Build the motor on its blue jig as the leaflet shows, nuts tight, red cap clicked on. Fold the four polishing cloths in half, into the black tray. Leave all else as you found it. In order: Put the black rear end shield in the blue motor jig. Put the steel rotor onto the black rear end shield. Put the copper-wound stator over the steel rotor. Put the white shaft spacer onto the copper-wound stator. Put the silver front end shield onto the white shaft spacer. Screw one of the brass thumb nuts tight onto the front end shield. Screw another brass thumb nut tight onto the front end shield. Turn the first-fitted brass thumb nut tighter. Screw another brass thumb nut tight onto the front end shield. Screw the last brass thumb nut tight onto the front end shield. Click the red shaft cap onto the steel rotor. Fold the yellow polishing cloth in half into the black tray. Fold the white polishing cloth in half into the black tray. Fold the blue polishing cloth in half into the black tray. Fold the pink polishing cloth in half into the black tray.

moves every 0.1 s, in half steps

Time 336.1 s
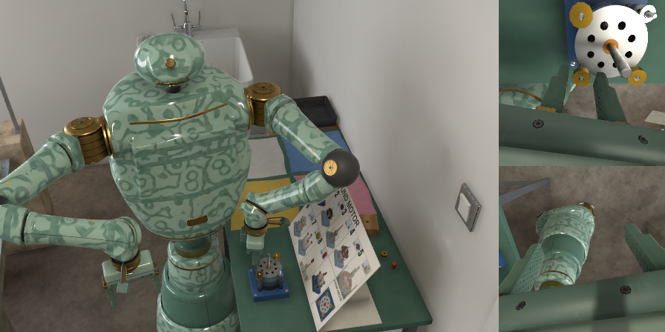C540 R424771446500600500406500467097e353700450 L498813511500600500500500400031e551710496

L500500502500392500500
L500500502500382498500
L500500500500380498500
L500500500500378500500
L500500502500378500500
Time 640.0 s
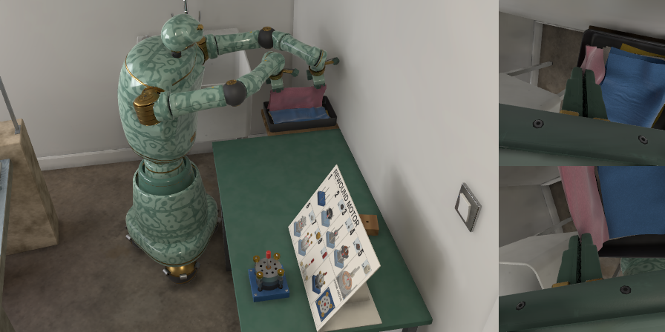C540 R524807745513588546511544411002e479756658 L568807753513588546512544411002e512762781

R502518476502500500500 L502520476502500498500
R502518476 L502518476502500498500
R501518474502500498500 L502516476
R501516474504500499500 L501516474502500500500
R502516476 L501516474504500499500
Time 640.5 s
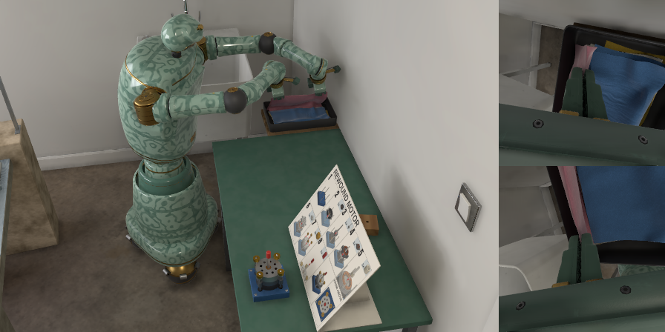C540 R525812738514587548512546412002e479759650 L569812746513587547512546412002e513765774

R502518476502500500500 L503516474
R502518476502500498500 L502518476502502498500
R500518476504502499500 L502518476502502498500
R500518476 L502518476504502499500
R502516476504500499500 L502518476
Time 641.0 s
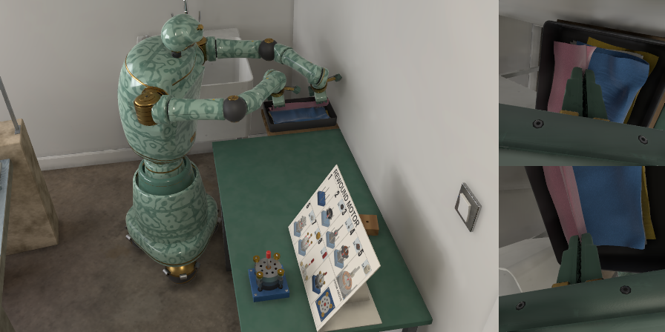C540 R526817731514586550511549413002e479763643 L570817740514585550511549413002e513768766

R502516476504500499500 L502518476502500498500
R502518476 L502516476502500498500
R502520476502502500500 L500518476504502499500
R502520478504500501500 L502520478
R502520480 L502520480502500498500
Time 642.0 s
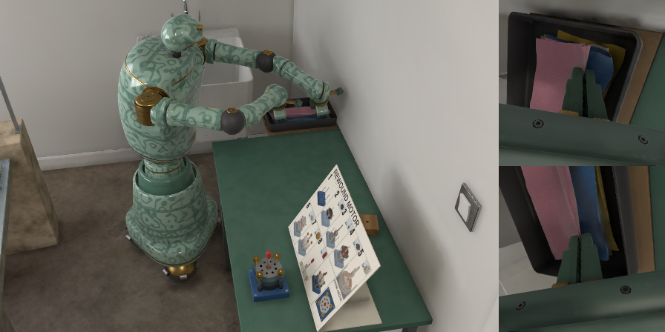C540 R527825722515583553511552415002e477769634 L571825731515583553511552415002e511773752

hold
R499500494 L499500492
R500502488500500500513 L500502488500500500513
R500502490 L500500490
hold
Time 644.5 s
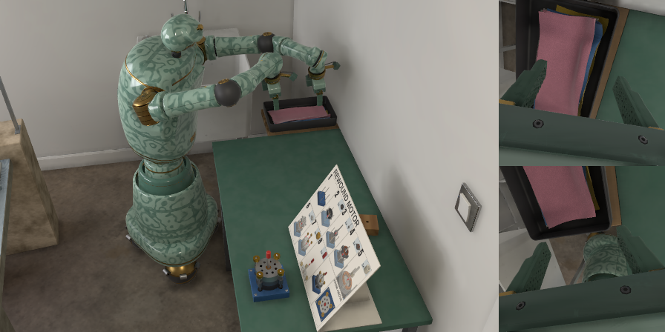C540 R520800714510596526513525404080e474743639 L564800723510596526513525404080e512759763

L498498500
hold
R496498499498500502508 L496498501500500500508
R486494485496502501500 L482494499496502501500
R473488469494504501509 L464488499494504501508
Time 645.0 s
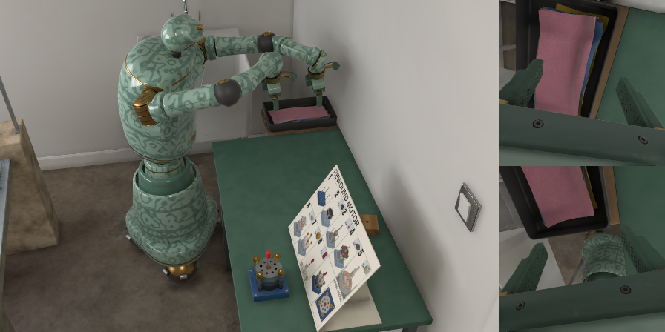C540 R519800713509596525512524404088e474742639 L563800722509596525512524404088e513758764

R457482449491506502500 L443482500491506502500
R445480437487506504509 L427480501487506504509
R440480430485506503500 L420480501487506506500
R440478430485508503504 L418480501487508506505
R440478430485508505500 L421478499487508506500e493494548
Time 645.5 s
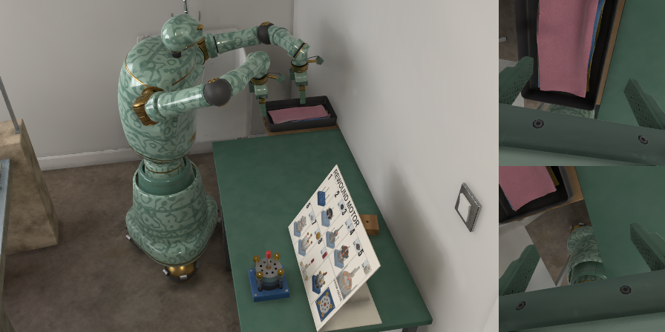C540 R505795697509599514506514401109e466734625 L545795722509599514505514401110e511754780

R442478430485508505500 L421478499487506506500
R442478430485506505500 L423478500487506506500
R441478432487506504500 L423478500487506506500
R453482448489506504500 L437482498489506504500
R468488464491504502500 L458488498493504505500
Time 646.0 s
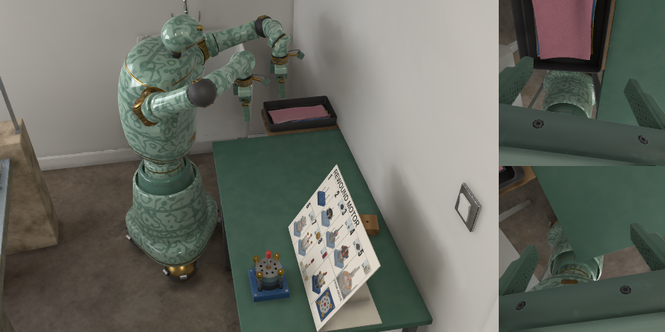C540 R490789680506600502499502400109e455727614 L525790722506600502499502400110e509751790

R483494481 L480494500495502503500
R493498493498500502500
hold
hold
hold
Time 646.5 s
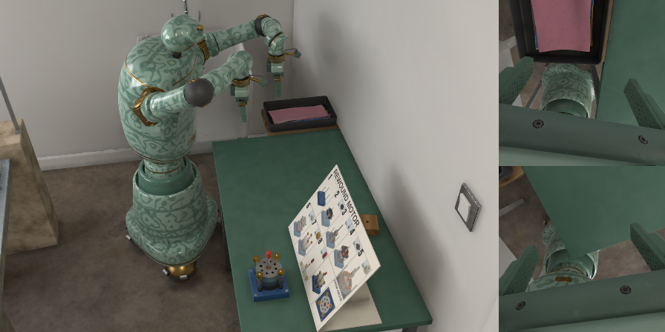C540 R488789677505600500498500400109e454726613 L523789722505600500498500400110e509751791

hold
hold
hold
hold
hold
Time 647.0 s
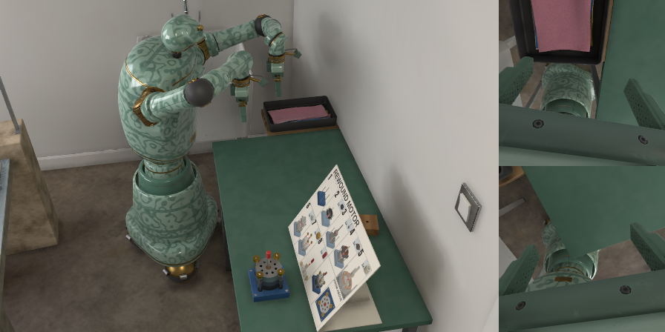C540 R488789677505600500498500400109e454726613 L523789722505600500498500400110e509751791

hold
hold
hold
hold
hold
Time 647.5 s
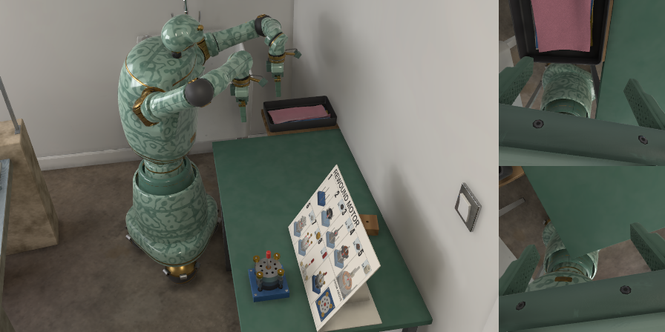C540 R488789677505600500498500400109e454726613 L523789722505600500498500400110e509751791

done
